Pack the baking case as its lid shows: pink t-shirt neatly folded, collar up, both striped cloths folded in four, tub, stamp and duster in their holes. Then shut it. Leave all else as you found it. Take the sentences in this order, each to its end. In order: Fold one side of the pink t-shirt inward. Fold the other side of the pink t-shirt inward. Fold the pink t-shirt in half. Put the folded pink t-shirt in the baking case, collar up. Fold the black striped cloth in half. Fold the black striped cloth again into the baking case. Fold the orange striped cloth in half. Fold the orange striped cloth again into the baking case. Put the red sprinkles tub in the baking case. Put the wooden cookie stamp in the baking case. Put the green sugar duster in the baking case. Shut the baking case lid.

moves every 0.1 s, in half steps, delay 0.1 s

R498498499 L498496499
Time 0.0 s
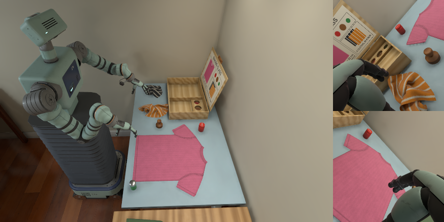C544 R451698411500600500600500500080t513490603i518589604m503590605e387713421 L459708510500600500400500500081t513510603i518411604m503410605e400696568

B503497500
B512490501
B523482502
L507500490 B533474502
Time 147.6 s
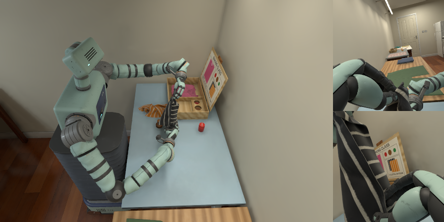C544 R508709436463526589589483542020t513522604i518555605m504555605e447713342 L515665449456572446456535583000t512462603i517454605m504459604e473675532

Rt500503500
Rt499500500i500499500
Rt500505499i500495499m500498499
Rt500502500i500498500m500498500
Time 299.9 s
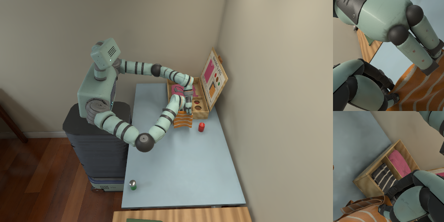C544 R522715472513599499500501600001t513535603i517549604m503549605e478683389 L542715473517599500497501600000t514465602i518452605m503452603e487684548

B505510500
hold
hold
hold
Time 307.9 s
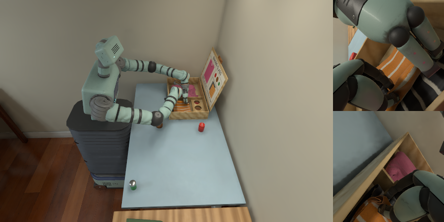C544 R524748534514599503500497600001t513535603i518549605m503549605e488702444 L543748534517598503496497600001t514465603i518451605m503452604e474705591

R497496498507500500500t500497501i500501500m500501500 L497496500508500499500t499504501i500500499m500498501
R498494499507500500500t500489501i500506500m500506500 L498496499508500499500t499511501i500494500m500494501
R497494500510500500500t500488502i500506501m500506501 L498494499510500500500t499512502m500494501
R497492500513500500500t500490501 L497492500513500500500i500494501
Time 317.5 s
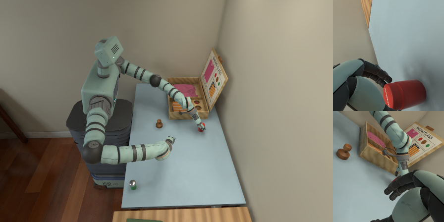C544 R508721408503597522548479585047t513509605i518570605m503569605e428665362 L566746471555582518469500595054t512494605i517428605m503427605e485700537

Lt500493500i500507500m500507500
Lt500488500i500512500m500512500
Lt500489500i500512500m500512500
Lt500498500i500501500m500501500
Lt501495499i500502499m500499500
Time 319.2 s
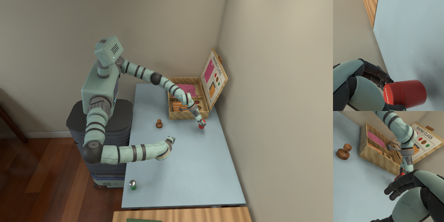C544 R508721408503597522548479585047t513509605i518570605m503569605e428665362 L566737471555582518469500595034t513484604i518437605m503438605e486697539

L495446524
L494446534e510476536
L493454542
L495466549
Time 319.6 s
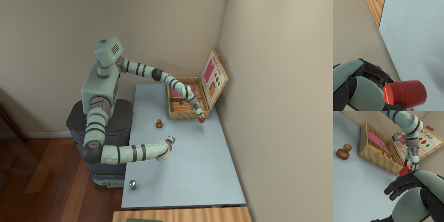C544 R508721408503597522548479585047t513509605i518570605m503569605e428665362 L565726476555582518469500595034t513484604i518437605m503438605e488693546

L499478554
L499486560
L497490566
L496490570
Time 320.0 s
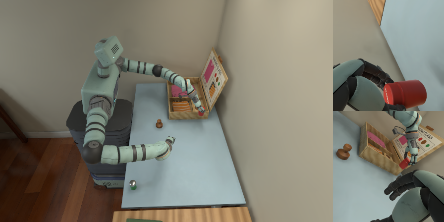C544 R508721408503597522548479585047t513509605i518570605m503569605e428665362 L565722489555582518469500595034t513484604i518437605m503438605e489692558

L498492574
L498494574
L498498574
L500500573
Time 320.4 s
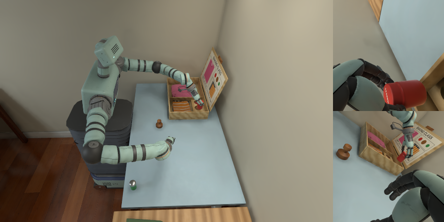C544 R508721408503597522548479585047t513509605i518570605m503569605e428665362 L565721505555582518469500595034t513484604i518437605m503438605e486693571

L500502573
L500506573
L502508572
L503512568
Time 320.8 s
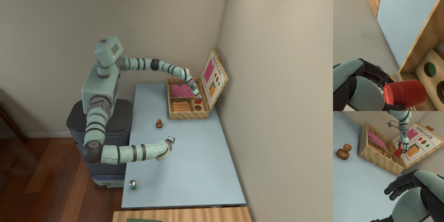C544 R508721408503597522548479585047t513509605i518570605m503569605e428665362 L565723521555582518469500595034t513484604i518437605m503438605e482694583

L502514557
L501514548
L499518537
L500522530
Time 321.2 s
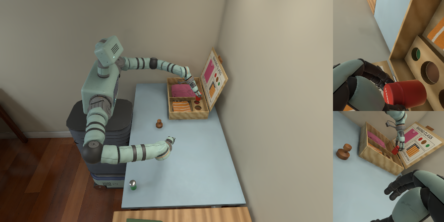C544 R508721408503597522548479585047t513509605i518570605m503569605e428665362 L566726533555582518469500595034t513484604i518437605m503438605e478695590

L500530523
L499536517
L497538513
L498532509
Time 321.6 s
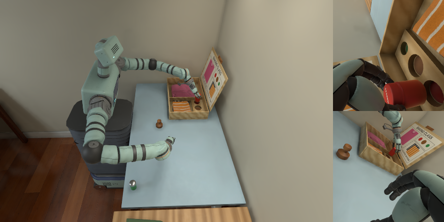C544 R508721408503597522548479585047t513509605i518570605m503569605e428665362 L566734537555582518469500595034t513484604i518437605m503438605e476699592

L498518506
L498502503500500500500
hold
hold
hold
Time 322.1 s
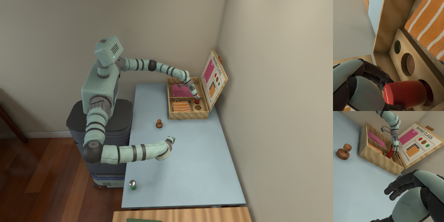C544 R508721408503597522548479585047t513509605i518570605m503569605e428665362 L566738538555582518469500595034t513484604i518437605m503438605e475701591

hold
L498496499
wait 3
L498500503
L498502506
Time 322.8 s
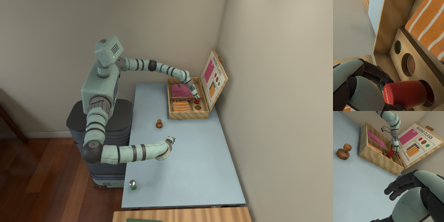C544 R508721408503597522548479585047t513509605i518570605m503569605e428665362 L566738538555582518469500595034t513484604i518437605m503438605e475701591

L498502506
L498502506
hold
hold
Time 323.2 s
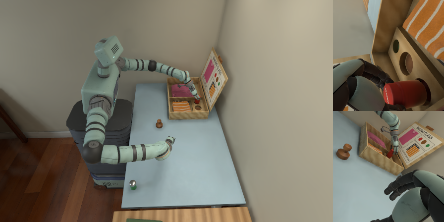C544 R508721408503597522548479585047t513509605i518570605m503569605e428665362 L567739539555582518469500595034t513484604i518437605m503438605e475702591

hold
L497500500
L497502500
L499504502t500488498i499508499
L498506503
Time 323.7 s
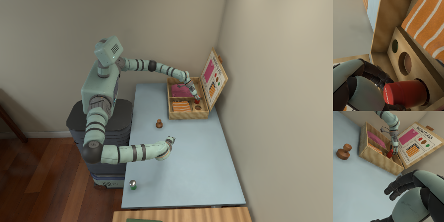C544 R508721408503597522548479585047t513509605i518570605m503569605e428665362 L567740539555582518469500595034t513484604i518437605m503438605e475702591

L496506502499500502500
L497504500
L497504500
L497506500
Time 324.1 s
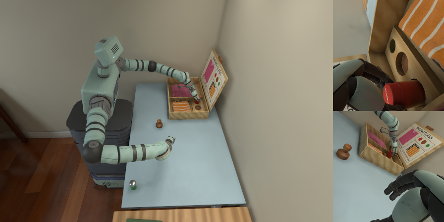C544 R508721408503597522548479585047t513509605i518570605m503569605e428665362 L567742539554582518469500595034t512484604i517437605m503437605e475703591

L497506500
L497504500
L497504500
L497504500
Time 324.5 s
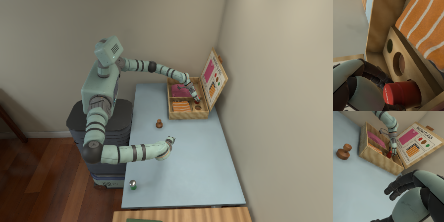C544 R508721408503597522548479585047t513509605i518570605m503569605e428665362 L567744539554582518469500595034t512484604i517437605m503437605e475704590

L498502503
L498502503
hold
hold
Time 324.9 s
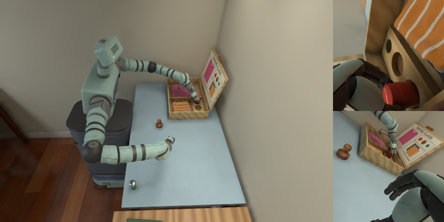C544 R508721408503597522548479585047t513509605i518570605m503569605e428665361 L567744539554582518469500595034t512484604i517437605m503437605e474704590

L499498502
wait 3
Lt501493499i500505499m501502499
Lt500499500i500501500m500501500
Lt500501500i500499500m500499500
Lt500501500i500498500m500498500
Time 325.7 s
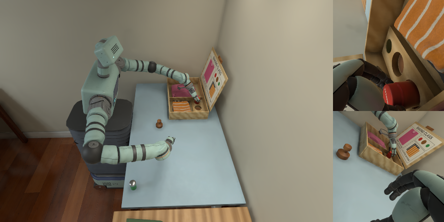C544 R508721408503597522548479585047t513509605i518570605m503569605e428665361 L567744538554582518469500595037t512486605i517436605m503437605e474704590

Lt500502500i500498500m500497500
Lt500502500i500497500m500497500
Lt500505500i500495500m500496500
Lt501504500i500496500
Li501498500
Lt501503500m500499500
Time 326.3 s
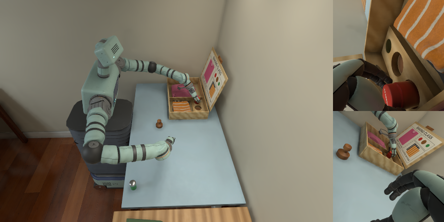C544 R508721408503597522548479585047t513509605i518570605m503569605e428665362 L567745538554582518469500595044t512488604i517431605m503432605e475704590

Lt501503500
Lt501504500
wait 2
L493478502t501505500m500499500
L489460501
L482452497500502497500t500502500
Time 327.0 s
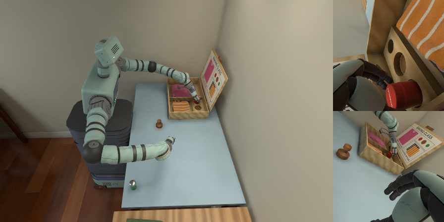C544 R508721408503597522548479585047t513509605i518570605m503569605e428665361 L566742539554582518469500595048t513492604i518431605m503431605e474704591

L474450491t500499500
L461450478
L450452467i500499500
L442464461499500502500
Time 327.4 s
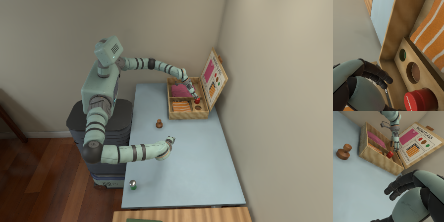C544 R508721408503597522548479585047t513509605i518570605m503569605e428665362 L560731535555581518469500595048t513492604i518431605m503431605e473699595

L438476455
L438484450500500503500
L436488446499500504500m500499500
L435490440
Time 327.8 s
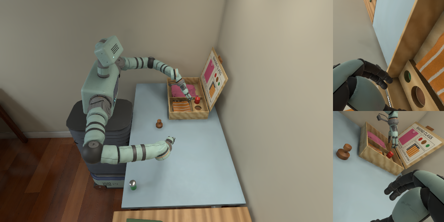C544 R508721408503597522548479585047t513509605i518570605m503569605e428665361 L546727524554582518469500595049t513492604i518430605m503431605e473698597

L432490438498500503500
L429492435499500504500
L427494437499502504500
L427496441
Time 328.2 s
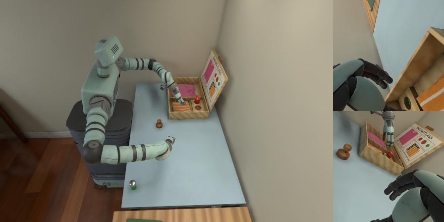C544 R508721408503597522548479585047t513509605i518570605m503569605e428665361 L531725509552584517469500595049t513492604i518430605m503430605e475699592

L424496444498500503500
L423500449
L424504452t500501500i500499500m500499500
L424506454
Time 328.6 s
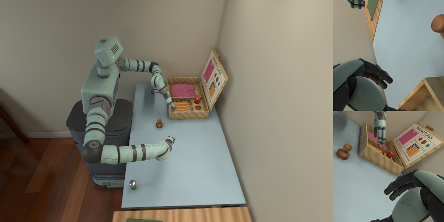C544 R508721408503597522548479585047t513509605i518570605m503569605e428665361 L515726497551585516469501595049t513492604i518430605m503430605e479702585

L426510458
L432512463
L438512465
L448516470
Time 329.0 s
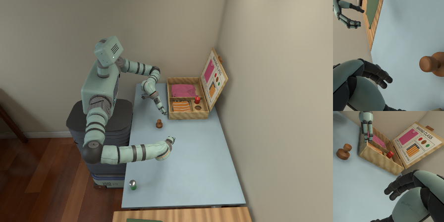C544 R508721408503597522548479585047t513509605i518570605m503569605e428665361 L500729487551585516469501595050t513492604i518429605m503429605e481706575

L458520473
L464526478
L471528482
L483518492
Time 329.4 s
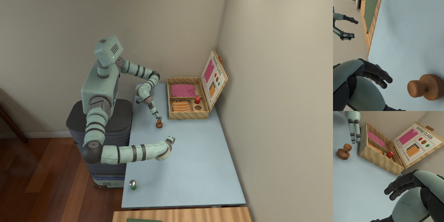C544 R508721408503597522548479585047t513509605i518570605m503569605e428665362 L491734481551585516469500595050t513492604i518429605m503429605e481711566

L494504498
hold
hold
L502502501
L503510500
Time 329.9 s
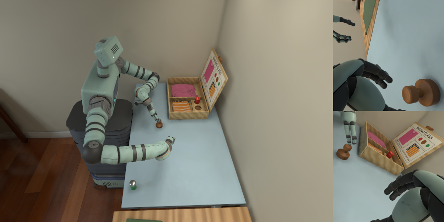C544 R508721408503597522548479585047t513509605i518570605m503569605e428665362 L490736480551585516469501595050t513492604i518429605m503429605e480713565

L504514498
L504516498502500501500t500499500
L506518499i500501500m500501500
L504520501t500498500i500502500m500502500
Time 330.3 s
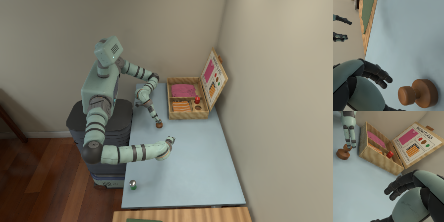C544 R508721408503597522548479585047t513509605i518570605m503569605e428665362 L491740479550585517469500595050t513492604i518429605m503429605e479715565

L503520502t500496500i500503500m500501500
L503518502t500498500m500502500
L502516501t500497500m500501500
L499512502t500493500i500505500m500503500
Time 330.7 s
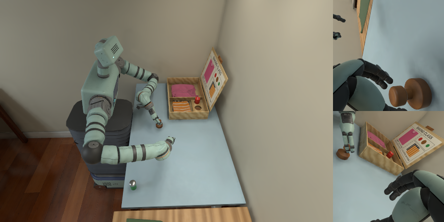C544 R508721408503597522548479585047t513509605i518570605m503569605e428665362 L492745479550585517469499595046t513489604i518432605m503430605e478717566

L499506502t500499500i500501500m500500501
L499500502t499501500m500501500
Li500498500
hold
